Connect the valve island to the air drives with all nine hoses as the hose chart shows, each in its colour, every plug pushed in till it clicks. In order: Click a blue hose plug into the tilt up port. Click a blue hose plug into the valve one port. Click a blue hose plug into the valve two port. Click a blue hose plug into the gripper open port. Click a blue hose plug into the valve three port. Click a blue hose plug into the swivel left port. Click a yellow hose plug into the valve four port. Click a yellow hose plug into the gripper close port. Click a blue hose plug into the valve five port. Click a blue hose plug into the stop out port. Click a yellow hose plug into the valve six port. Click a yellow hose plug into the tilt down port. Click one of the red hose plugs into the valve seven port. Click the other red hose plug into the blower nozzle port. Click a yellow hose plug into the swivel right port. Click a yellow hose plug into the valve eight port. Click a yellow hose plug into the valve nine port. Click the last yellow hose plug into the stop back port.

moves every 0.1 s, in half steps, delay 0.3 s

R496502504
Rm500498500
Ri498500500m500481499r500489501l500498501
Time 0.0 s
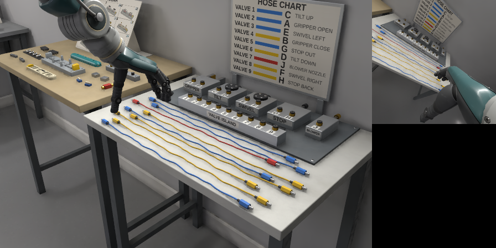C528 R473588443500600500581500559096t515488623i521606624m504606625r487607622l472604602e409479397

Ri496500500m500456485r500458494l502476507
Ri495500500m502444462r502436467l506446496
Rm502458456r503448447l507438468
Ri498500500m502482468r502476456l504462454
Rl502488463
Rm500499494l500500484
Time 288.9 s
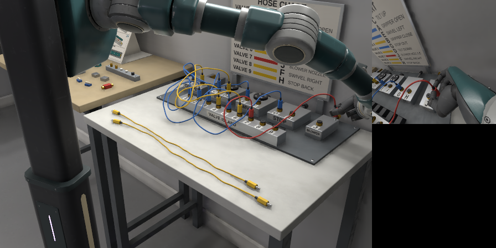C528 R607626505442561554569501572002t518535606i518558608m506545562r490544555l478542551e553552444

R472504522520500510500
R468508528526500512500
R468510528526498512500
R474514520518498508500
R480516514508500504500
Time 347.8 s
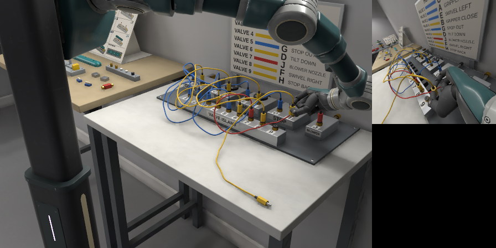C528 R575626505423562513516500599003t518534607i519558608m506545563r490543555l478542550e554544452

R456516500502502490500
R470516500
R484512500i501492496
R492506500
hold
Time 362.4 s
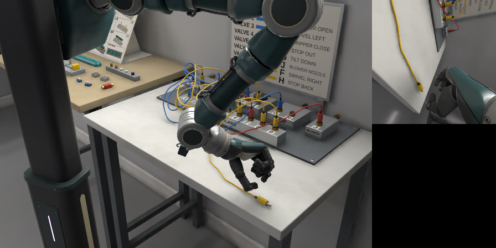C528 R544639431549572450572500570011t518529607i518565607m507544574r490540566l478539560e548535427

R500536500
R498524500
R498512500
hold
hold
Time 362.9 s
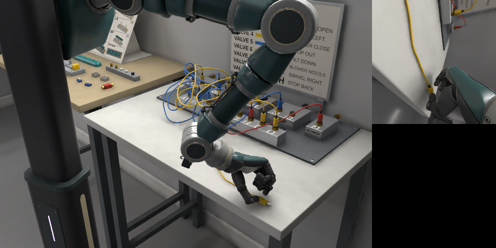C528 R545649430547572449574500567011t518529607i518565607m507544574r490540566l478539560e548544430

hold
R498502500
R498510500
R498512500
R498510502
Rt501504501i500496501
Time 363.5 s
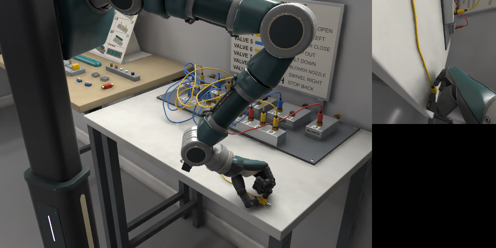C528 R545651430547572449574500567011t518529607i518565607m507544574r490540566l478539560e548546431

R498508502
R498506502
Rt501503500i500496501
Ri500496501
R494506500i500496501
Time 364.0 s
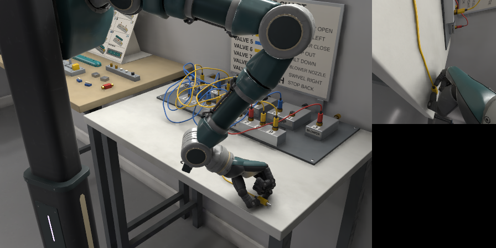C528 R545651430547572449574499567006t516532606i518563607m507544574r490540566l478539560e548547431

Rt501498500i501495500
R494506498t501504497i501494497m500500499r500500499l501500499
Rt502511494i502489494m500500497r500500497l501500497
R494504498t502517491i503485491
Rm500500497r500500497
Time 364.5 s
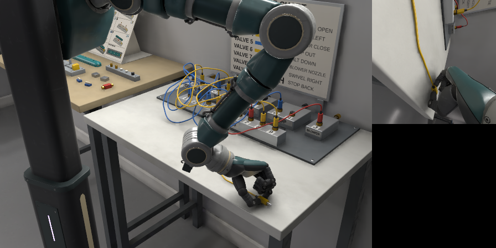C528 R546651431547572449574499567004t517533606i518561608m507544574r490540566l478539560e548547431

Rt503517491i503484492m500500497r500500497l501500497
Rm500500497
Rm500500497r500500497
Rm500500497r500501497l500500498
R498490500
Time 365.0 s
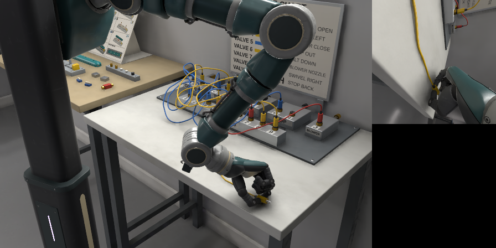C528 R545651430547572449574499567000t518536605i519559606m507544569r490540561l479539555e548547431

R498464502m500500497r500501498l500501498
R502434506t501513493i503486492m500500497r500501498
R508410508500496500500t500509496i502490495l500501498
R520396508500494500500t500506497i501493496m500501498r499501498
R534392506500492500500l500501499
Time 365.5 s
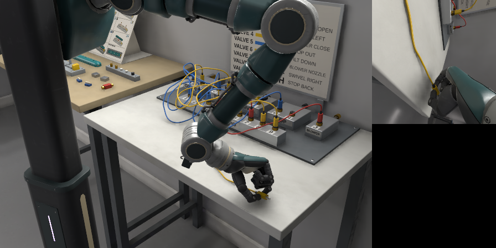C528 R545646431547572449574500567000t518537605i518559607m507544565r490541558l479540552e548544430

R544394512500488498500t501508496i502491495r499501499
R550396524500486498500t501510494i502489494r500502499l500501500
R550410548500486500500t501512493i502488493
R551430574502484500500t502514492i503486492r500501500
R549452592506484506500t501510495i502490494
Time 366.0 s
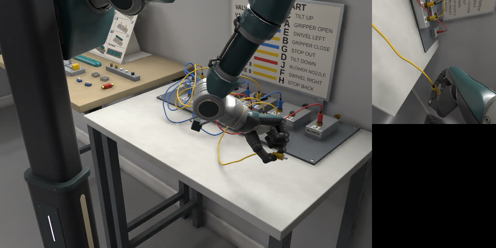C528 R553622433550572451570500572001t518536605i518559607m507545562r490542556l478541551e543512421

R545472600516484520500t500505498i501494497m500501499r500500499
R537484598524486534500t500507497i501492496m500501500
R525488590528486542500t501509495i502490494r500500499
R515488580530488546500t501512494i502489494
R507490572530488548500t502513493i503487492
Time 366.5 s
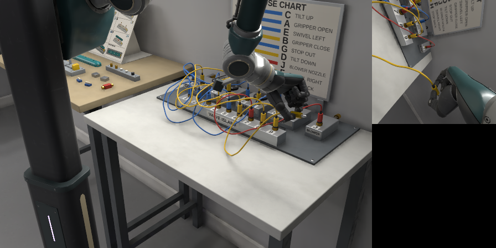C528 R567605455549580465558501582002t518536605i518559607m507545562r490543555l478542551e533491418

R509492564528488550500t502515492i503486491r500500501
R514492562526490550500i503485490
R520494560526490550500t502517491i504484490
R524498560526490552500
R530500560524492552500t501515492i502485491
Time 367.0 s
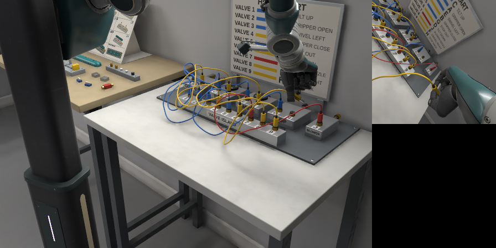C528 R570604475517598490549501587001t518536605i518558607m507546562r490543555l478542551e529488417

R534502560522492552500t500510495i502489494r500501499
R537504564522490552500t500506497i501492496l500501499
R539506568522490552500
R539508570520492550500
R539510570516492546500
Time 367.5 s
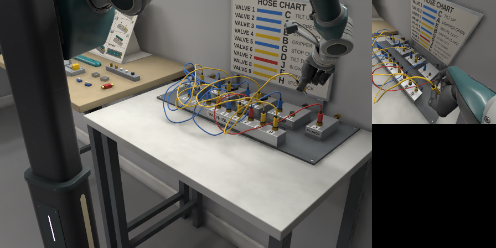C528 R577603494465593514540501592001t517536605i518559607m507546562r490543556l478542551e540502422

R539512570514494542500
R537512576510496530500e513646604
R533512580506498518500t501509496i502490495r500499500l501499501
R525506570502498508500t501511495i502489494
R514504548t502513494i503487493
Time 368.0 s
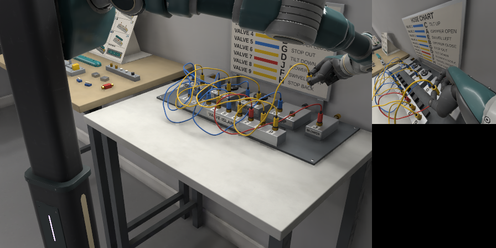C528 R587604511431569524533500594002t517536606i518559607m507546562r490544555l478543550e550541435

R506498522t502514492i503486491
Rt501510496i502490494
Rt501507497i502492495r499501500
hold
R494498500
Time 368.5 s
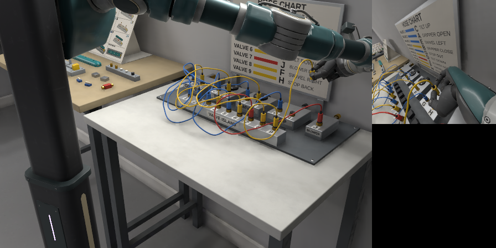C528 R593607527425561525532501595001t517536605i518558607m507546562r490543555l478542551e552555459

hold
R492498500
R490496498
R490496496
hold
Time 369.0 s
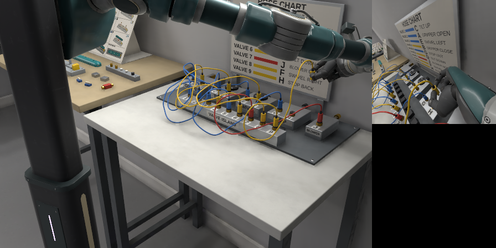C528 R593607526425561525532501595002t517536606i519559607m507546562r490544556l478542551e552555459

hold
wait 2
R494508498e500514512
R494526498e500530512
R494542498e500544514
R494550500e498550518
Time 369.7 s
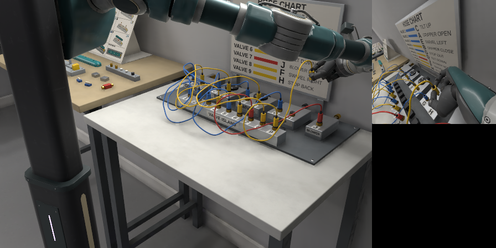C528 R593607526425561525532501595002t517536606i519559607m507546562r490544556l478542551e552555457

R494542498e498548516
R494532498e500540510
R494532498e500538510
R494532498e500538510
R494532498e500538510
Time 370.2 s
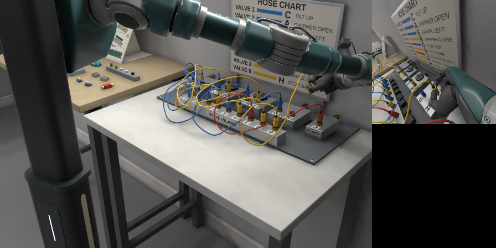C528 R592617526425561525532500595002t517536606i519559607m507546562r490544556l478542551e551565459

R494524498e502534504
Re502522500
hold
hold
hold
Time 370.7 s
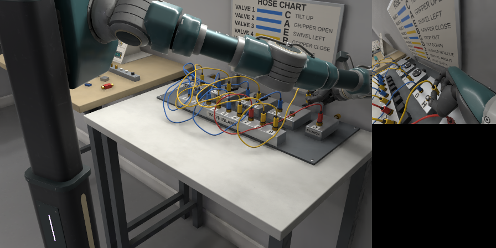C528 R592626526425561525532500595002t517536606i519559607m507546562r490544556l478542551e551574458

hold
R504498500
R510498500
R510498502
R508496500t502507497
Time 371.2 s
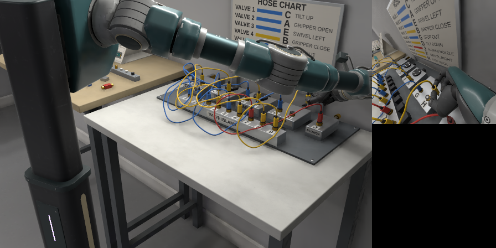C528 R592626526425561525532501595002t517536606i519559607m507546562r490544556l478542551e552575457

hold
R494496498
hold
hold
hold
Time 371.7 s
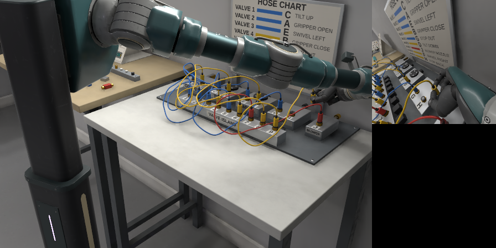C528 R596627527425561525532500595002t517536606i519558607m507546562r490544556l478542551e552576468

hold
hold
R490496496
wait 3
R492496498
R488496498
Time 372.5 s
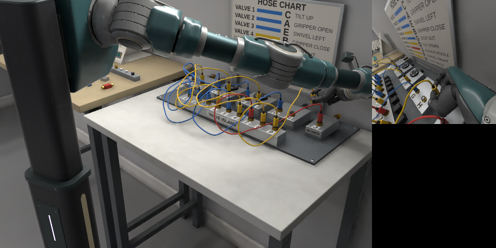C528 R596626527425561525532500595002t518536606i519558607m507546562r490544556l478542551e552576467

R474500498500500502500
R456504498500500504500
R444506500502500506500t502508497i501491495
R440506502502502508500
R442510504502502508500t501507497i501492496
R446512504502500506500
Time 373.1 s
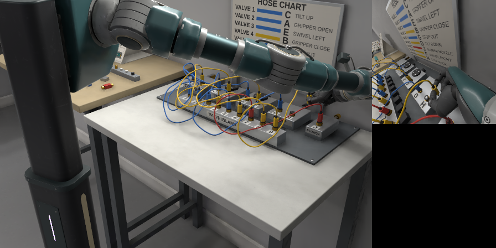C528 R592627527424560525532501595002t518535606i519558607m507546562r490544556l478542551e551576458

R460514504
R474514502
R486510500
Rt501509496i502491495
Rt501511495i502490494
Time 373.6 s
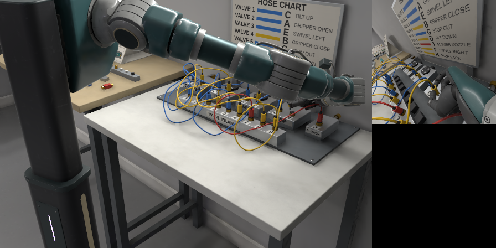C528 R579630528421556526532502595002t518535606i519558607m507546562r490544556l478542551e550574446

Rt501512494i502488493
Rt502514493i502486492
Rt502515491i502485490
Rt502517490i503484489
hold
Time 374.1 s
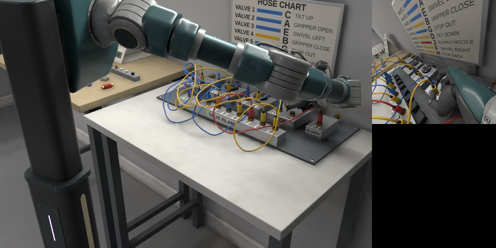C528 R577631528421556525532502595002t518536606i520558607m507546562r490544556l478542551e550575446

R498500498
R502500500
R506500500
R508500500
R508502498
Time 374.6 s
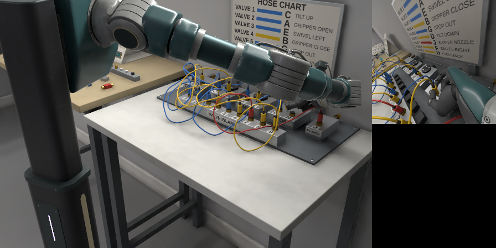C528 R577631528421556525532502595001t519536606i518558607m507546562r490544556l478542551e550575446

R506500500t501513493i503486491
R506498500t500508496i502490494m500500499r500500499l500501499
R506498498t500506497i502492495
R504500500m500499500
R500504502t500508496i501492496
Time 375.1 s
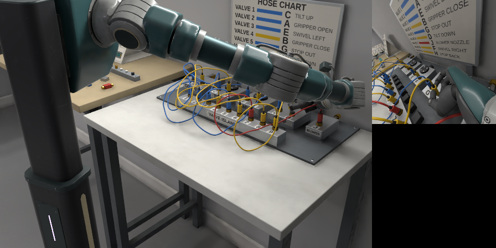C528 R580632529421556526532502595001t519536606i518558607m507546562r490544556l478542551e550576449

R496506504
R494508500
R494510498t501510495i502491495r500500501l500499501
R496498500t500512494i502489494
Rt500513494i502488494
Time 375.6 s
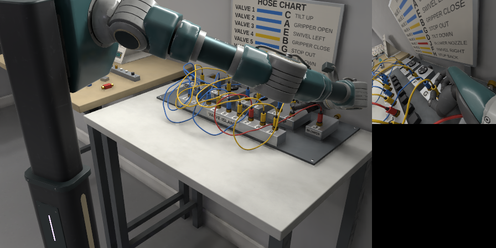C528 R582633529421555526532501595001t518535606i518558607m507545562r490543555l478543550e550578452

Rl501500500
hold
hold
hold
R494492500t501509496i502490495m500501500r500500499
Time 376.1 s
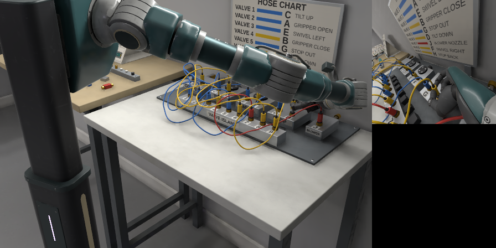C528 R582633529421556526532502595001t518536605i518558607m507545562r490543556l478542551e550578452

R494486500t500508497i501492496
Ri502492496
hold
hold
hold
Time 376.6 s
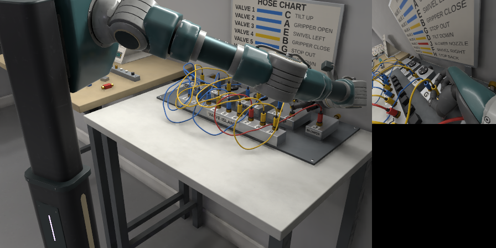C528 R581632530421556526532502595001t518536606i518558608m507545562r490543555l478542551e550577451

hold
R498498498
R500498498
hold
hold
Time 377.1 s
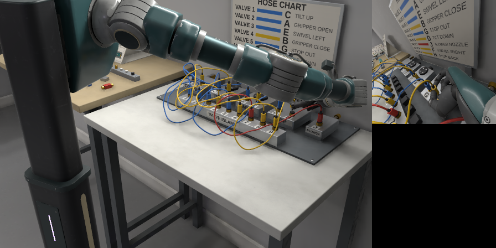C528 R582631530421556526532502595002t517536606i519558608m507546562r490543555l478542551e550577451

Rt502508496
hold
hold
R498498496
R498502494
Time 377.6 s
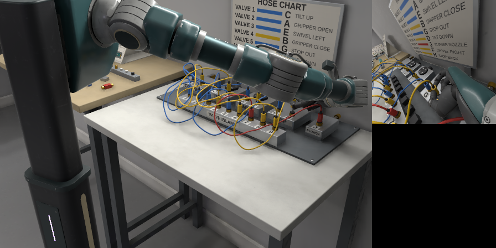C528 R582631530421555526532502595002t517536606i519558608m507546562r490543555l478542551e550577451

R496504498
R494506502
R494508502
R494508500
R494506496
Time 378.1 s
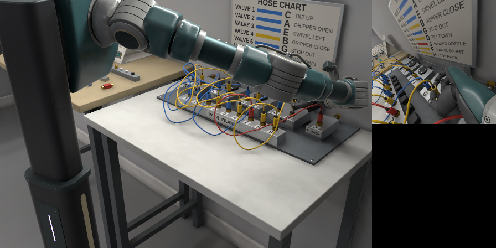C528 R582632529421555526532501595002t518536606i519558608m507546562r490543555l478542551e550578451

R494508494t502509495i501491495
R496510496t502511494i501490494
R496512496t502513493i501488493
R496496498t502514493i502486492
Rt501515493
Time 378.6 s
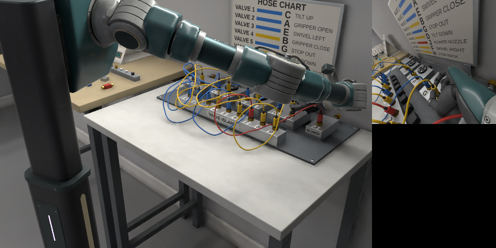C528 R582634529421556526532501595002t519536606i519558608m507546562r490543555l478542551e550579452

Rt501514493i503485491
hold
hold
hold
R494498496508500498500t501516491i502483489
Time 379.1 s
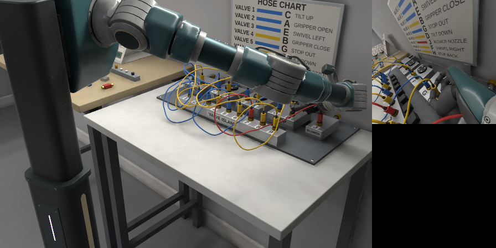C528 R582634529421556526532501595000t520537605i519559608m507546562r490543555l478542551e550579452

R494500494516500494500i502482488
R494504494t501515492i502484489
R496510494504500498500t500513494i502486492
R496516494t500514492i502484490
R496520494t500516491i503483489
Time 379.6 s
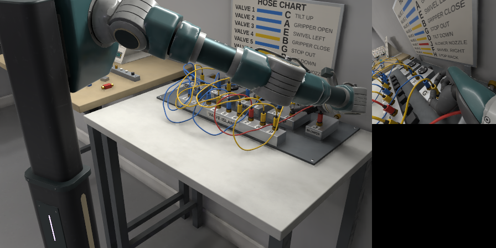C528 R582634529422555529532495595000t519537605i519559608m507546562r490543555l478542551e549579451

R496520492t501517490i504482488
R494522490
R494520494
Rt501516491
R494516494
